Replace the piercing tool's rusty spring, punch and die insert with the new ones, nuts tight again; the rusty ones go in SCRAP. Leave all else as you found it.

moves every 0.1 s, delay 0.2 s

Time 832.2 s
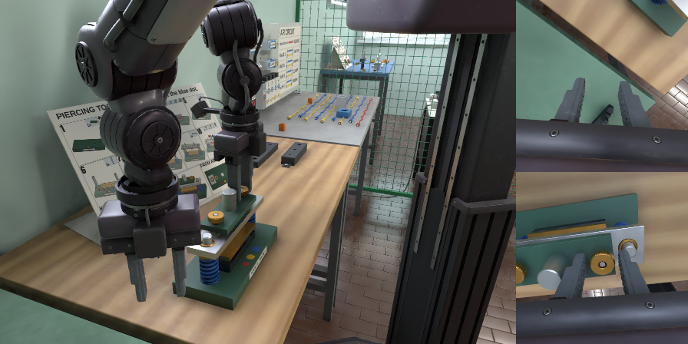C523 R493578405500600500535500594037e474461459 L470584343500600500598500519038e514468304

R501500500
R501500500500500500500
hold
R501500500500500500490
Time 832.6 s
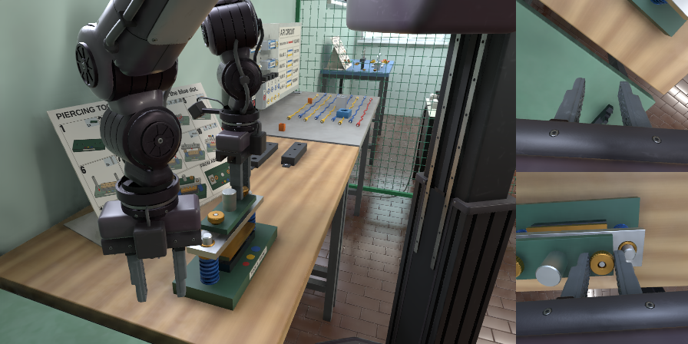C523 R493578405500600500531500595027e474460458 L470584343500600500598500519038e514468303

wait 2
R501500500500523500500
R501500500500546500500
R501500500500553500500
R501500500500554500500
R501500500500554500500
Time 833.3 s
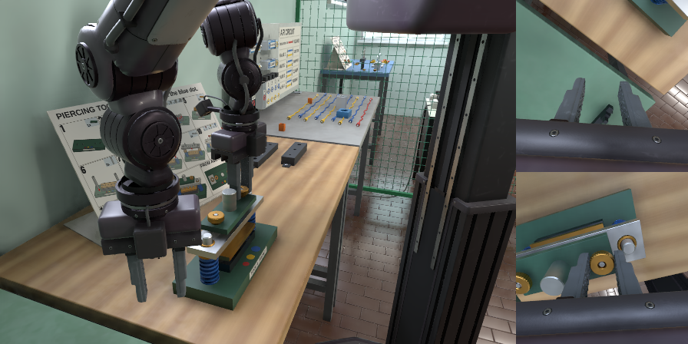C523 R493578405500600500569500573027e474466462 L470584343500600500598500519038e514468303

R501500500500555500500
R501500500500555500500
R501500500500554500500
R500500500500554500500
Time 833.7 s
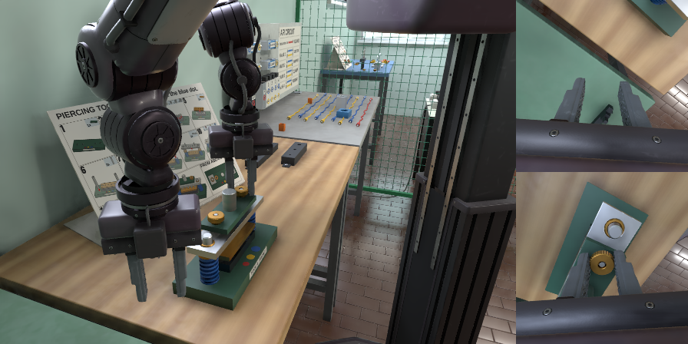C523 R493578405500600500600500509027e475471466 L470584343500600500598500519038e514468303

R500499500500554500500
R500499500500554500500
R500499500500554500500
R500499500500554500500e504511504
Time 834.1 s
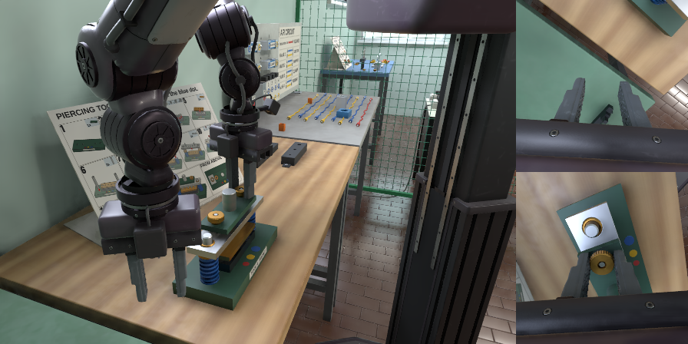C523 R493578405500600500574500433027e477478470 L470584343500600500598500519038e514468303

R500499500500554501500e501503500
R500499500500553500500e500500499
R500499500500553500500e501502500
R500499500500554500500e500500499
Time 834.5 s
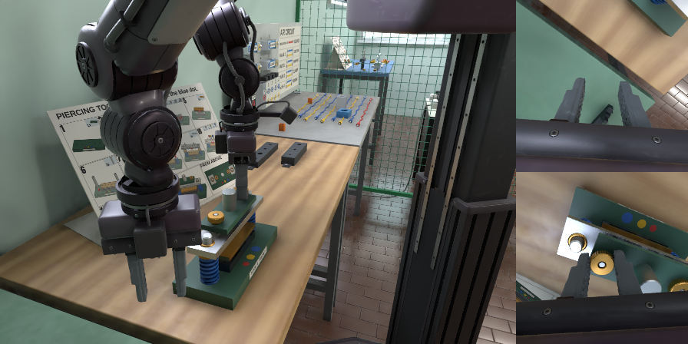C523 R493578405500600500500500400027e478483472 L470584343500600500598500519038e514468303

R500499500500554500500e499498499
R500499500500554500500e499497498
R500499501500553500500
R500499501500553500500e500500499
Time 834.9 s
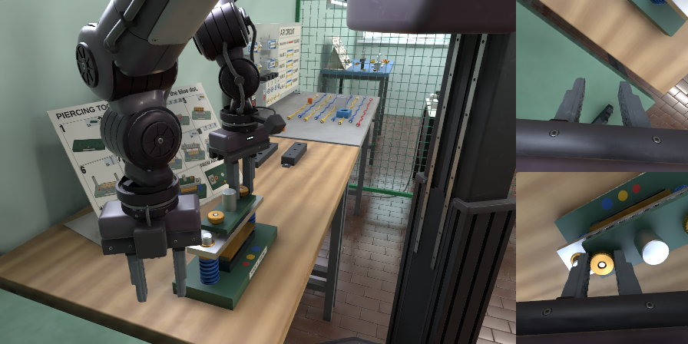C523 R493578405500600500427500432027e478483472 L470584343500600500598500519038e514468304

R500499501500554500500e499498498
R500499501500554500500e498495499
R501499501500554500500
R501499501500553500500e503507502
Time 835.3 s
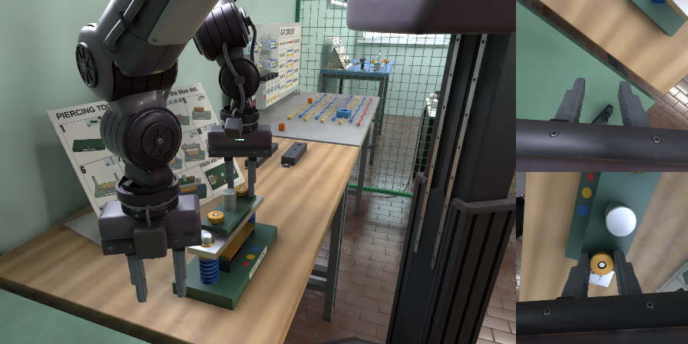C523 R493578405500600500402500518027e478482472 L470584343500600500598500519038e514468303

R501499501500550500515
R501499500500531500510
R501500500500507500500
R501500500500478500500
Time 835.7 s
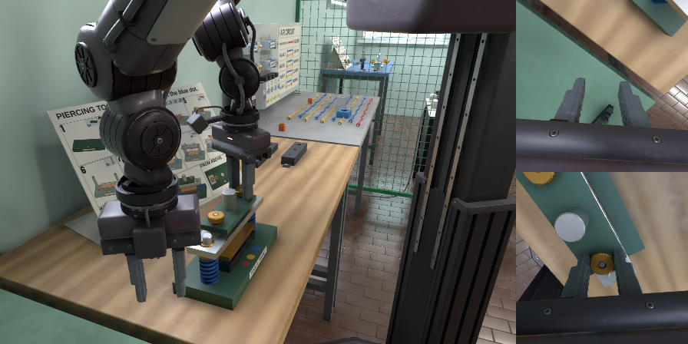C523 R493578405500600500436500577027e479485472 L470584343500600500598500519038e514468304

R501500501500456500500
R501499500500448500500e494486494
R502499501500447500500
R502499501500446500500
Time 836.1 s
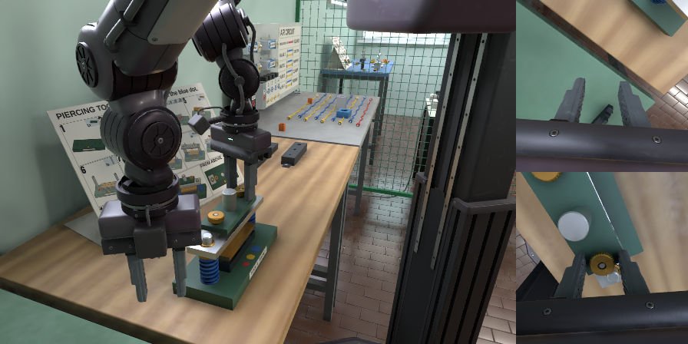C523 R493578404500600500413500550037e478482471 L470584343500600500598500519038e514468304

R502500501500446500500e495484493
R501500501500447500500
R500499501500447500500
R501499501500446500500
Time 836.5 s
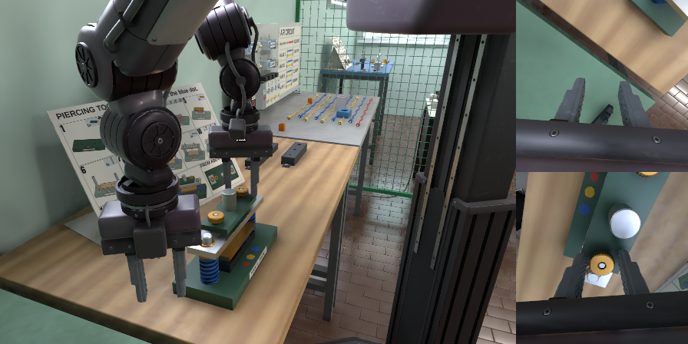C523 R493578404500600500402500480037e476478469 L470584343500600500598500519038e514468303

R501499500500446500500e497485489
R501499501500446500500
R501499501500447500500e497482490
R501499500499447500500
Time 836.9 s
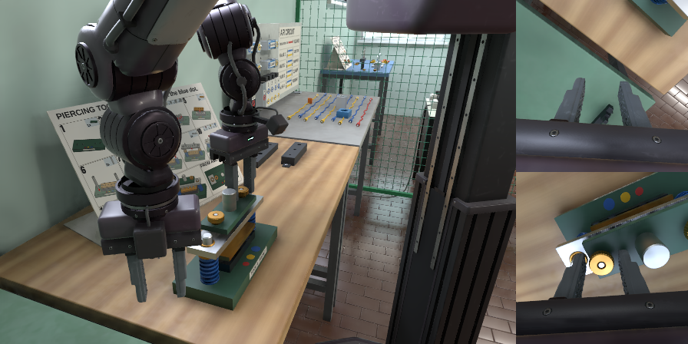C523 R493578404500600500448500415037e475471465 L470584343500600500598500519038e514468303

R501499500499447500500
R501500501500446500500e499490493
R501500501500446500500e500495495
R501499501500447500500e500498498
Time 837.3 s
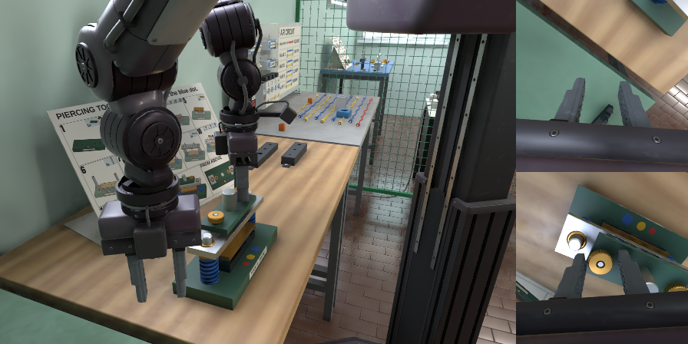C523 R493578404500600500527500404037e474464461 L470584343500600500598500519038e514468303

R501499501500447500500e500496497
R501499501500446500500e500500500
R500499500499446500500e500499501
R501500501499447500500e500500501 Le498502502
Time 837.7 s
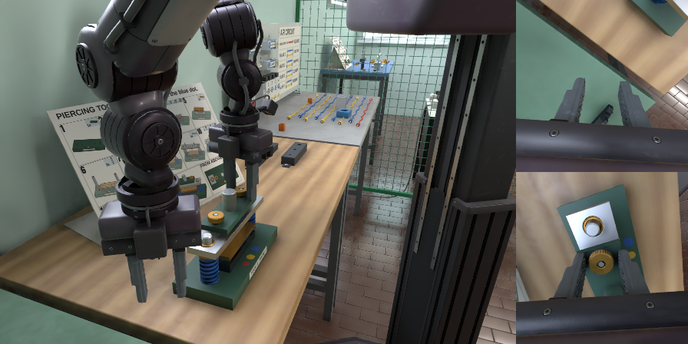C523 R493578405501600501589500455037e474462459 L470584343500600500598500519038e514468303

R501499501500447500500e500502501 Le498501502
R501499501500447500500e500500499 Le499501502
R501500500500447500500e500500499
R501500501500446500500
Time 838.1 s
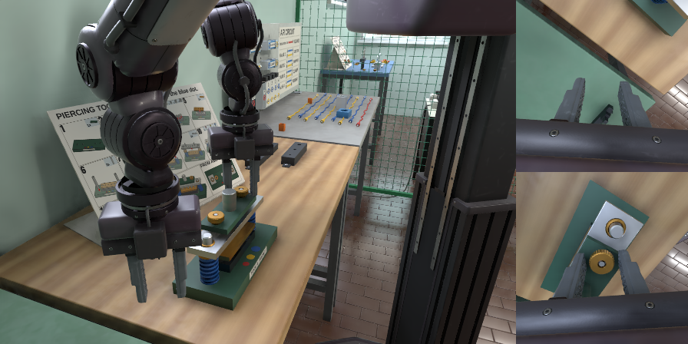C523 R493578404500600500594500535037e474462459 L470584343500600500598500519038e514468303

R501500501500450500483e500492493
R500499501500469500500
R501499501500489500500
R501499501
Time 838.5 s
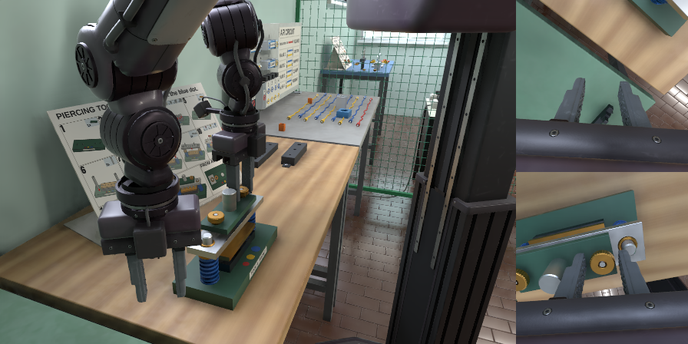C523 R493578404500600500535500594037e474460457 L470584343500600500598500519038e514468303

hold
hold
hold
hold
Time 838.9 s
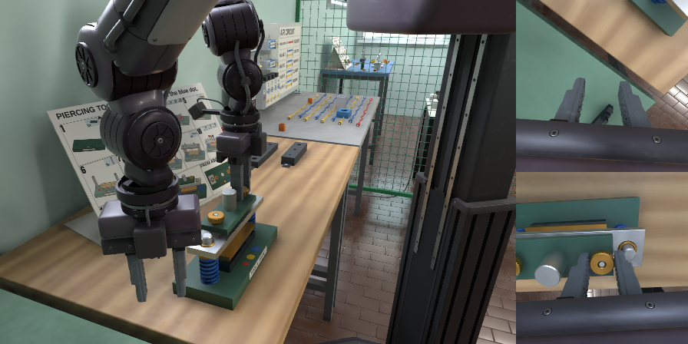C523 R493578405500600501531499595027e474460456 L470584343500600500598500519038e514468303

hold
R501500500499523500490
R501500500499546500500
R501500500499553500500
R501500500499554501500
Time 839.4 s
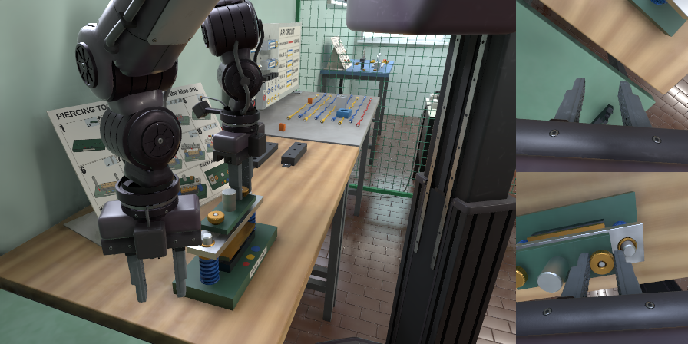C523 R493578405500600501561499579026e474463459 L470584343500600500598500519038e514468303

R501500500500554501500
R501500500500553500500
R501500500500553500500
R501499500500554500500e503514508
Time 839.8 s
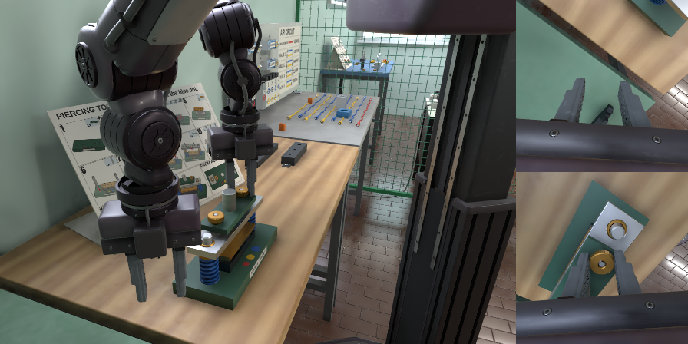C523 R493578405500600501598500519026e475469463 L470584343500600500598500519038e514468303

R501499500500554500500
R501499500500553501500
R501499500500553501500
R501499500500553500500
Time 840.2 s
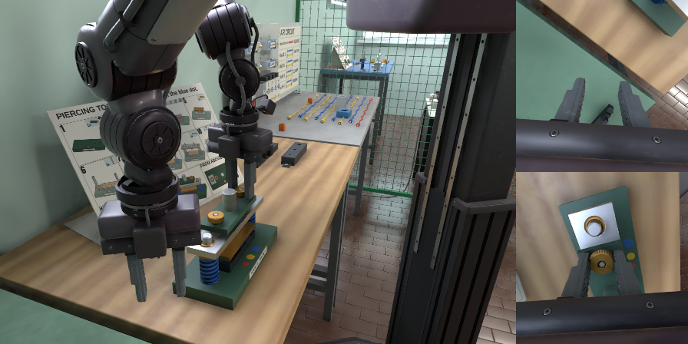C523 R493578405501600500580500441026e476475468 L470584343500600500598500519038e514468303

R501499500500553500500e504512505
R501499500500553500500
R501499500500553500500e501503501
R501499500500554500500e500500499
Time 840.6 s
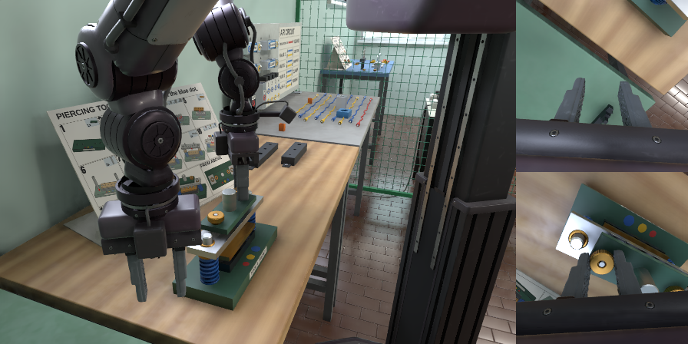C523 R493578405500600500512500401026e478482471 L470584343500600500598500519038e514468303

R501499500500554500500e501502500
R501499500500554500500e500500499
R501499500500554500500
R501499500500554500500e500500498
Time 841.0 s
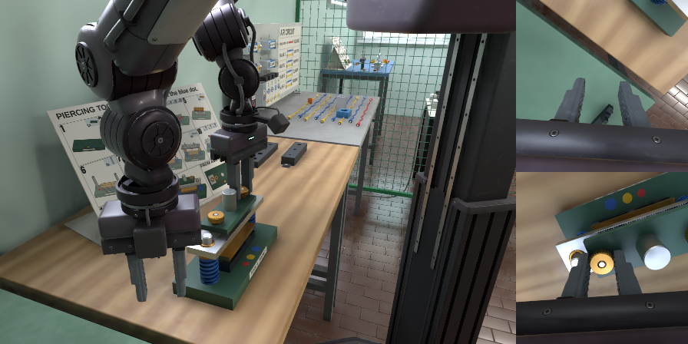C523 R493578405500600500435500424026e478483472 L470584343500600500598500519038e514468303

R501499500500554500500e499498497
R501499500500554500500e498495497
R501499500500554500500
R501499500500555500500e500501499
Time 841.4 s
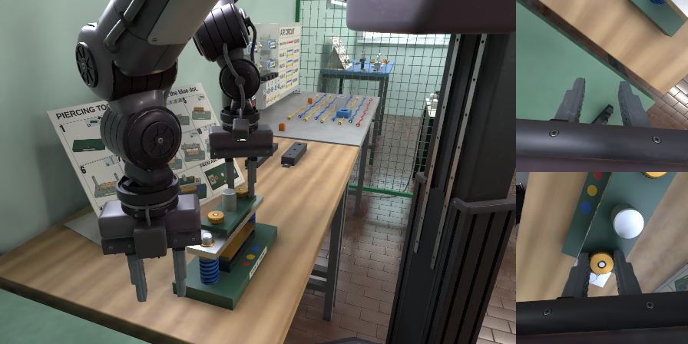C523 R493578405500600500400500505026e478483472 L470584343500600500598500519038e514468303

R500499500500556500500e499499499
R500499500500552500500
R501499501500532500500
R501499502500511500500
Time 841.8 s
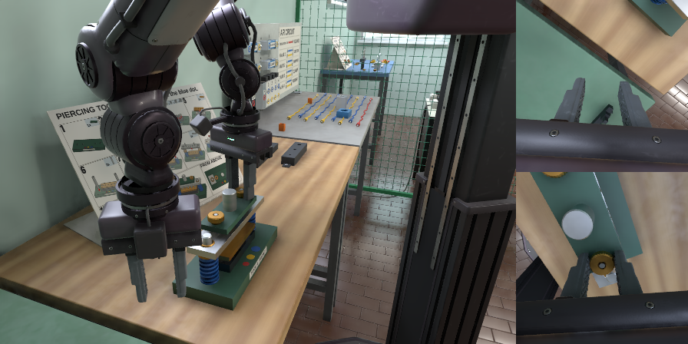C523 R493578404500600500434500575027e479484472 L470584343500600500598500519038e514468303

hold
hold
R501499501500501500515
R501499501500501500511
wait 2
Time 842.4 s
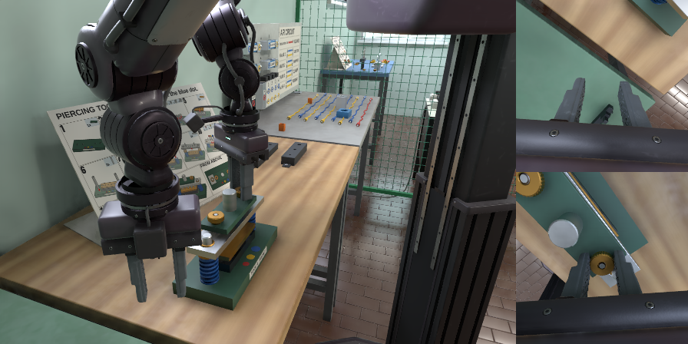C523 R493578404500600500441500581026e479485472 L470584343500600500598500519038e514468303

R501500501500501500500
hold
R501494501e497491498
R501484501e494482497
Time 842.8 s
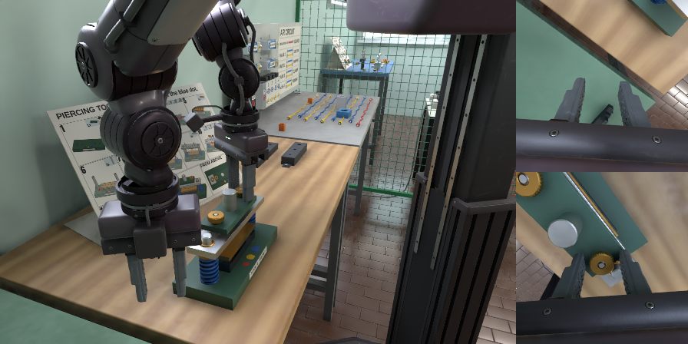C523 R493578404500600500442500581037e479485472 L470584343500600500598500519038e514468303

R503480505500499500500e495481501
R506484513500497500500e498486510
R510492524500494500500
R514501536500490500500
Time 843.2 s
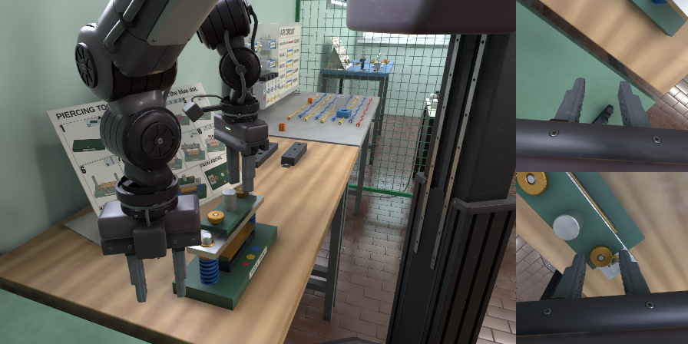C523 R493573405500600500441500581037e477479472 L470584343500600500598500519038e514468303

R516507543500488500500
R517511544500488500500
R517514543500489500500
R517517542500489500500
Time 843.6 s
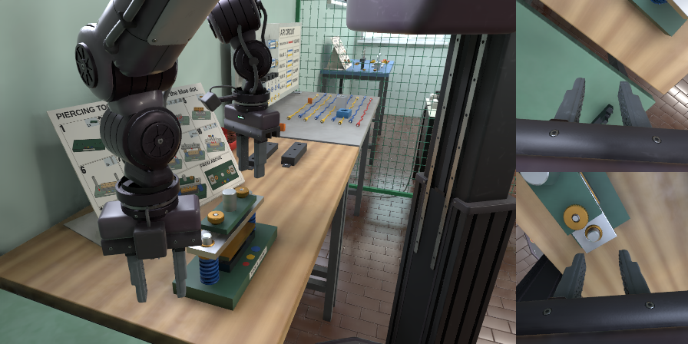C523 R499573422500600500429500571037e482477490 L470584343500600500598500519038e514468303

R514519536500490500500
R511519526500493500500
R507514516500496500500
hold
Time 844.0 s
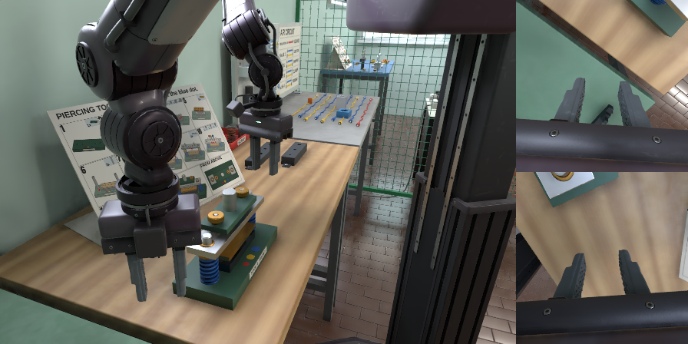C523 R506581439500600500419500559037e490479505 L470584343500600500598500519038e514468303

hold
hold
hold
hold
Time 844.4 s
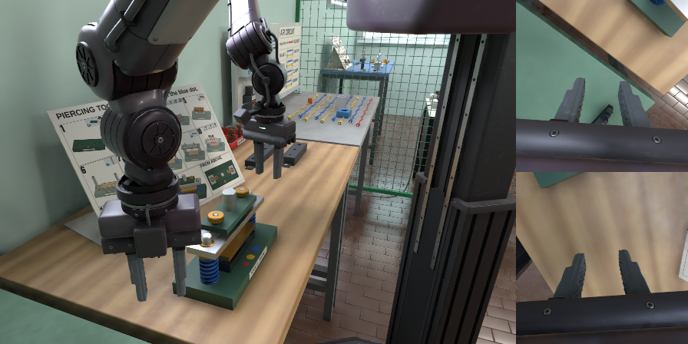C523 R507584442500600500418500557037e491479506 L470584343500600500598500519038e514468303

hold
hold
R501500500
hold
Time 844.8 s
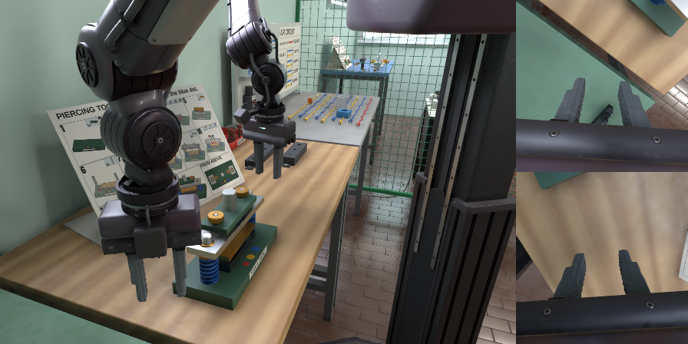C523 R507584441500600500418500557037e491479506 L470584343500600500598500519038e514468303

hold
hold
hold
hold
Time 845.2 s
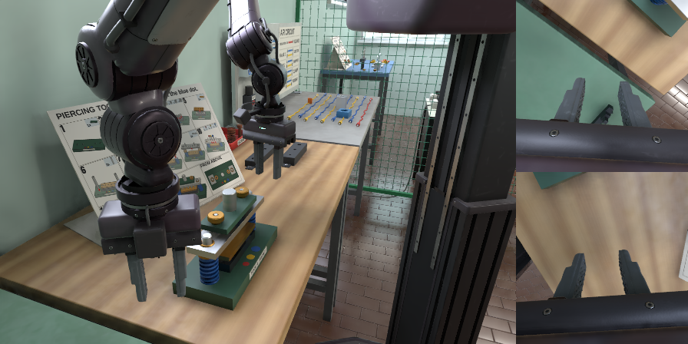C523 R507584441500600500418500557037e491479506 L470584343500600500598500519038e514468303

done
